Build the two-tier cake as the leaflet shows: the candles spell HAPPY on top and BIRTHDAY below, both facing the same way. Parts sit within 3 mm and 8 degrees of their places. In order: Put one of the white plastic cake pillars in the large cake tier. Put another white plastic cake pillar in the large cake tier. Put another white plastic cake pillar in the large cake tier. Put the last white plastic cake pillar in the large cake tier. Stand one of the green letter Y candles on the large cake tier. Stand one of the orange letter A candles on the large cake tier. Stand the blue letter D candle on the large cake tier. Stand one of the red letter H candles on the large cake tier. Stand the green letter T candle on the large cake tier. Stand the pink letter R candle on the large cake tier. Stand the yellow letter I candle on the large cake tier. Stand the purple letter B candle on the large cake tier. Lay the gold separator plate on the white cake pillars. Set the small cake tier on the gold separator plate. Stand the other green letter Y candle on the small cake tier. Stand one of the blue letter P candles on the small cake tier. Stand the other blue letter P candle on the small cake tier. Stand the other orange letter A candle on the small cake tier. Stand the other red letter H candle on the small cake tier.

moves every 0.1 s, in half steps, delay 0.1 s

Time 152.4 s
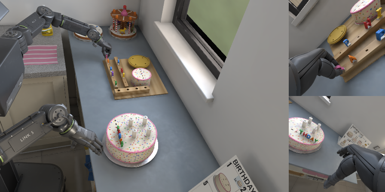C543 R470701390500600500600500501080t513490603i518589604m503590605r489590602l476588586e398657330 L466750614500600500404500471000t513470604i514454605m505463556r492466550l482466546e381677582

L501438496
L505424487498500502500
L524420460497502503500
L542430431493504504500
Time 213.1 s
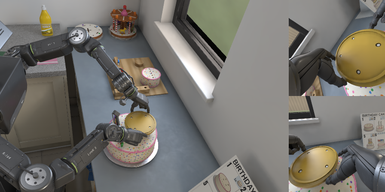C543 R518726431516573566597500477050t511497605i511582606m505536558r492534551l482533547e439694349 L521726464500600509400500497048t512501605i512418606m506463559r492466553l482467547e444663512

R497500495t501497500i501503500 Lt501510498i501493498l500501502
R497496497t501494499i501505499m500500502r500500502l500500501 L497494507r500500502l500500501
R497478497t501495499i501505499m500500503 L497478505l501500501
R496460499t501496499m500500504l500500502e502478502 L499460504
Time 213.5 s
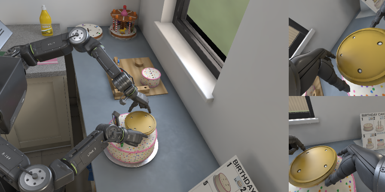C543 R518725430516573566597500476057t512492604i512587605m505536559r492534553l482533548e439694348 L521725465500600509400500497061t513511603i513411604m506463563r492466555l482467549e443663512

R496448501r500500502e502472500 L498448502r500501501l500500501
R496446501e502470502 L497446503e498490498
R498460500l500500501 L496460501e495488497
Rr500500501l500500501
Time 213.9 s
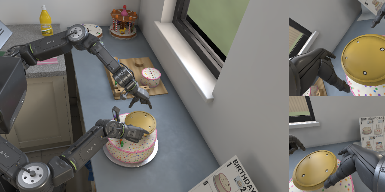C543 R517717429516573566597500476059t512490603i513587604m505536562r492534554l482533549e439689348 L521717466500600509400500497061t513511603i513411604m506463563r492467556l482467550e442660513

hold
hold
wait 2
R497498503 L497498503
R495498505 L497498505
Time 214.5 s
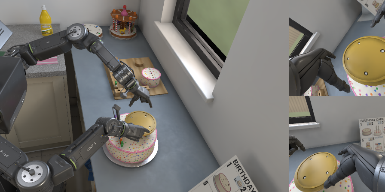C543 R518716429516573566597500476059t512490603i513587604m505536562r492534555l482533550e439688348 L521716465500600509400500497061t513511603i513411604m506463563r492467556l482467550e442660512

R495500507
L499500504
hold
hold
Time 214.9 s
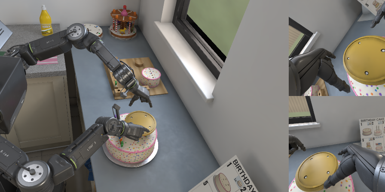C543 R517716430516573566597500476059t512490603i513587604m505536562r492534555l482533550e439688348 L521716466500600509400500497061t513511603i513411604m506463563r492467556l482467550e442660513

hold
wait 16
B502504502
B506513505
B511526510
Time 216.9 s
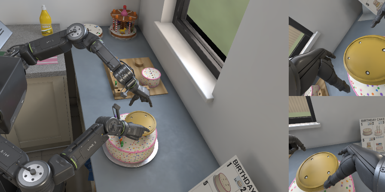C543 R518716432515573567597500477059t512490603i513587604m505536562r492534555l482533550e441688351 L522716468500600509400500497061t513511603i513411604m506463563r492467556l482467550e442660516

B517539515
B521548519
B523553521
L496498501 B523555522
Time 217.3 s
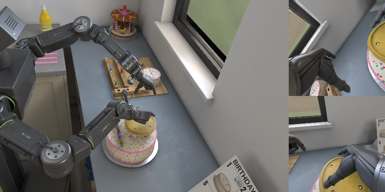C543 R527717463511573567598501483059t512490603i513587604m505536562r492534555l482533550e454688376 L529717499499600508400500491061t513511603i513411604m506463563r492467556l482467550e446660540

B522553521
B520548519
B517539516
B512528512
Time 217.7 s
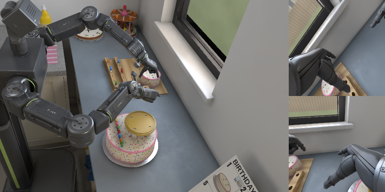C543 R534716495508574567599500488059t512490603i513587604m505536562r492534555l482533550e465688403 L533716531499600508401500485061t513511603i513411604m506463563r492467556l482467550e449660567

B506515506
hold
hold
hold
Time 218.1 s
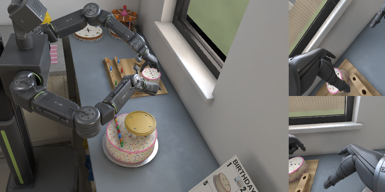C543 R534716499507573568599500489059t512490603i513587604m505536562r492534555l482533550e467688407 L533716535499600509401500484061t513511603i513411604m506463563r492467556l482467550e449659571

hold
hold
hold
hold
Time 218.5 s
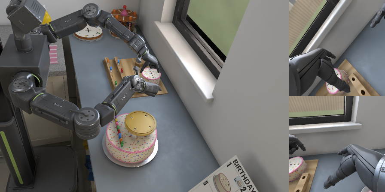C543 R535717500507573568599500489059t512490603i513587604m505536562r492534555l482533550e467689408 L534716536499600508401500484061t513511603i513411604m506463563r492467556l482467550e449660571

hold
hold
hold
hold
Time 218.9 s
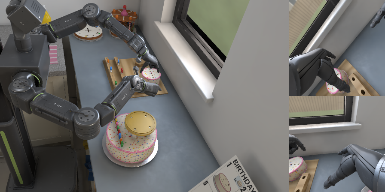C543 R534716499507573568599500489059t512490603i513587604m505536562r492534555l482533550e467688408 L533716535499600509401500484061t513511603i513411604m506463563r492467556l482467550e449660571

hold
hold
Lt512492502i502493497m499500506r500500501
Lt536469500i507481490m498489529r500498517l501502505
Lt547441485i509471480m498451543r496473542l496491528
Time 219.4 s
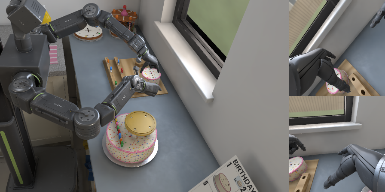C543 R534716499507573568599500489059t512490603i513587604m505536562r492534555l482533550e467688408 L534716535499600509401500484059t519508604i514408602m505464566r492467557l482467550e449660571

Lt534427471i510475481m499415522r491430537l485459537
Li509486487m501415492r490415510l476431515
Lt498469482i507493491r493432482l478439495
Lt494488493m501480482l490466483
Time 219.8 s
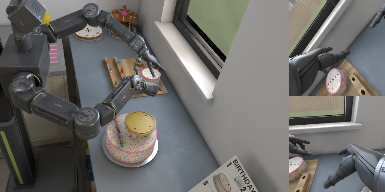C543 R534716499507573568599500489059t512490603i513587604m505536562r492534555l482533550e467688408 L534716535499600509401500484044t563436579i526381583m504378594r482394596l464418586e449660571

Lt496493496r499490489l498488489
Lt498496497l500495494
Rt502501500i501503499m500500501
Rt518513503i503511495m499501511r500499504l500500501
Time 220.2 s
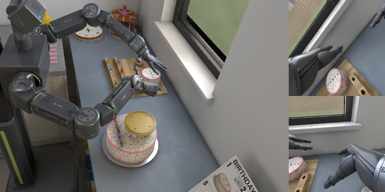C543 R534716499507573568599500489059t512490603i513587604m505536562r492534555l482533550e467688408 L534716535499600509401500484041t558427573i528379581m505369583r481376579l459397570e449660571

Rt540536497i507520490m498516534r499503524l500499509
Rt546563481i509531479m498557541r495534545l494514532
Rt530569470i512527478m500590513r490578530l482548534
Rm501578491r490583505l477569512
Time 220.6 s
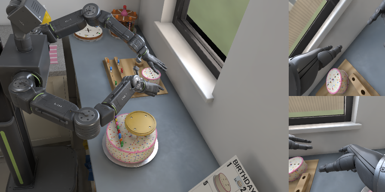C543 R534716499507573568599500489044t558532597i520611592m503566604r490546591l482536571e467688408 L534716535499600509401500484040t557426573i528379580m505369583r481376579l459398572e449660571

Rt497527484i507507491m502545476r494558483l479557491
Rt495510494m501515485r498524482l492529483
Rt495506498r499509490l498510489
Rt498504497l500504495
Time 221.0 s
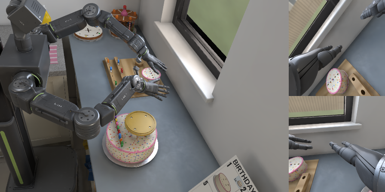C543 R534716499507573568599500489043t559570575i529622579m505631584r481621582l458601573e467688408 L534716535499600509401500484040t557426573i528379580m505369583r481376579l459398572e449660571

R497498505500502502500t499503498i499496505m500494507r500496504l501498502 L497498503498498500500i500502502m500503504r500503504l500501501
R497500513503504505500i499492509m500488512r501491509l502493508 L496500509494496501500i499506506m500508509r501508509l501504505
R498502527508508509500i498490510m500488512l502493508 L496500519486490501500i499507507m500509510r501509510l501505505
R497504544516512515500i499490509m500486511r501495505l502491508 L496502529478484503500i499505505m500508508r501508508l501505504
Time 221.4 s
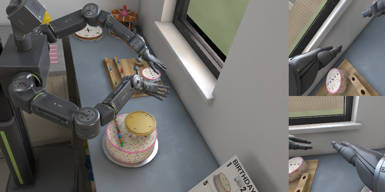C543 R534716500507573568599502488034t558574573i528617585m505624591r481616589l460599575e468689409 L533716536498600507401499483035t557426573i528384587m505373589r481381585l460401575e448660573

R499506560519518521500i498486510m500489509r501496503l503490507 L496502540470480504500i500504503m500510508r501511508l502506505
R499508570524520526500i499494505m500491506r501495503l503489507 L498504547464476506500i500504502m500512508r502513509l503512508
R498510576525522529500i499491506m500491505r501494503l502494503 L497506552462474506500i500504502m500515509r502513508l501505504
R496510579527524529500i499494503r501494502l501496503e521514567 L497504552460472506500i499505502m500508505l502507504
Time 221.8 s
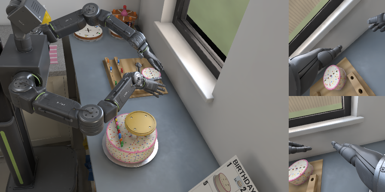C543 R535718510505565575597516480021t558574573i526605594m505611601r483607596l463587584e471691418 L533717542496599490404493472024t557426573i527393594m505386599r483394595l462411583e447663580

R495510579527524529500i500498501m500499500r500498500l500499501 L494506550460472506500i499506502m500506503l501504502
R496508579525524529500i500499500m500498501r499507494l500498501 L494506550460472506500i501494494m500501500r500501500l500499500
R496508579525524529500t499501499i500498501m500497502r500501499 L494506550460472506500t499499500i501493494m500501500r500501501l500501500
R496508579527524529500m500497502 L494506550460472506500t498498499i500499499m500502501r500502501l500501500
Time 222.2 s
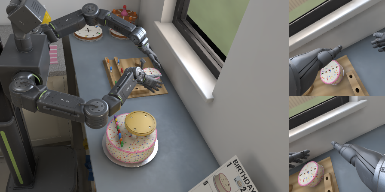C543 R534719523506555584589536471017t557574573i526601597m505606603r483607595l464584585e474694429 L533718549495594467410482460019t557426573i526395595m504394603r484400598l463413585e444668587

R496510579527526529500m500498501 L494506550462472506500
R496510577527526529500t501499500i500500501m500501499r501494503e504516577 L494506548462472506500t498498499e484526532
R494510577527524529500i500501500m500502499e500514578 L494506548462472506500t502501501i499506503m500499500r500499500e482526530
R494510577527524529500 L494506548460472506500e484530530
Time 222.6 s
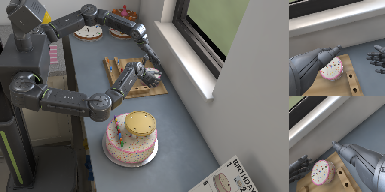C543 R535720537510543590576555466014t557574572i526599598m505604604r484602598l464584585e475697441 L533719557499585447418469452016t555424572i526397596m504396604r484402599l463415585e440672594

R494508577527524529500 L494508548460472506500e484528528
R496508575524524527500 L494508548460472506500
R494512567522520526500 L494508548460472506500
R495522552517516521500i500499500 L494506546462472506500
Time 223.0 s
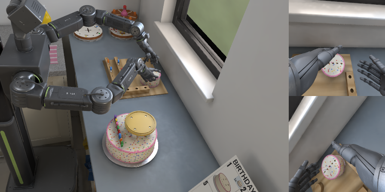C543 R534722550516531594561571466016t558574572i526600598m505606603r484599599l464584585e474699454 L533720565506570429428454448016t558426573i525401598m504394604r484400599l463415585e437676599

R497526533513512514500 L493508544462472506500
R497522515 L493508544462472506500
R497514505 L493508544460472505500
R498506498 L493508544460474505500
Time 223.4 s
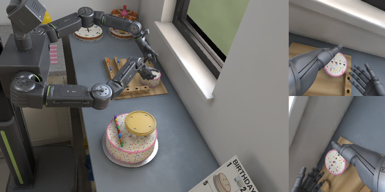C543 R534726556519526595553578468016t558574572i526598598m505606603r484599599l464584585e473702458 L532721572516554417438440449016t558426573i525401598m504394604r484400599l463415585e433681604

L493508544460472506500
L493510542462474506500
L494514538466476505500
L494520530472480504500
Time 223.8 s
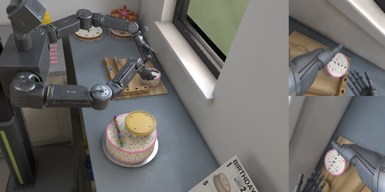C543 R534726556520526595553578468016t558574572i526598598m505606603r484599599l464584585e473702459 L532722580528535411448428455016t558426573i525401598m504394604r484400599l463415585e430686607

L496524519480486502500
L496520509
L497512503496496501500
hold
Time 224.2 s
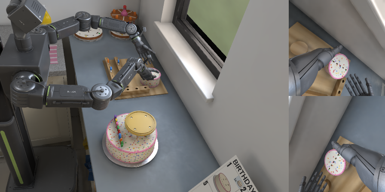C543 R534726556520526595553578467016t558574572i526598598m505606603r484599599l464584585e473702458 L532726583534525410452422460016t558426573i525401598m504394604r484400599l463415585e429690608

hold
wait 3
R497498497 L497498497
R497498495 L499498494
hold
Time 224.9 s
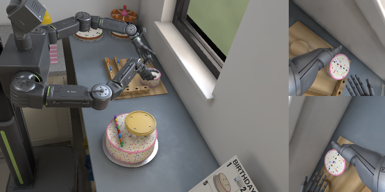C543 R534726556520526595553578467016t558574572i526598598m505606603r484599599l464584585e473702458 L532726583535525410452422460016t558426573i525401598m504394604r484400599l463415585e429690608

hold
hold
L497498497
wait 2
R495502497500504500500 L499500496500504500500
R491506498500508500500 L501506496500510500500
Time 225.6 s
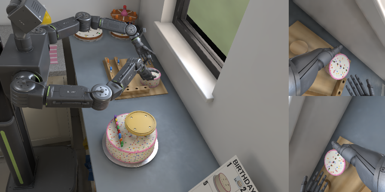C543 R534726556520526595553578467016t558574572i526598598m505606603r484599599l464584585e473702458 L532726583535526410452422460016t558426573i525401598m504394604r484400599l463415585e429690608

R487520499500514500500 L505520497500514500500
R485534499500516500500 L507534496500518500500
R487544499500514500500 L505544497502514500500
R492546500e493520508 L501546496
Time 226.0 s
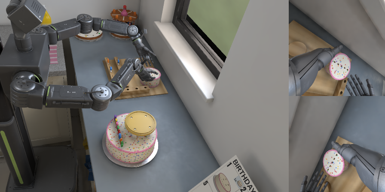C543 R533730556527526593551578463016t558574572i526598598m505606603r484599599l464584585e472705458 L533730583527525407449422464016t558426573i525401598m504394604r484400599l463415585e434694604

R494536501e494516510 L498536492500504500500
R495524507e493510516 L496524489
R496516509e494506520 L495516485
R498514511e495502524 L496516482
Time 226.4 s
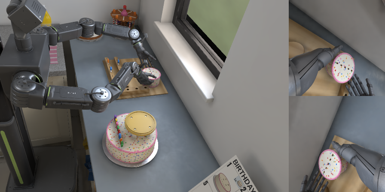C543 R532736557529526592550578462016t558574572i526598598m505606603r484599599l464584585e471707460 L533736582525526406448422465016t558426573i525401598m504394604r484400599l463415585e435697603

R498514511 L496514482
R498512511 L498514482
R498508509 L497508484
R498504509 L497504484
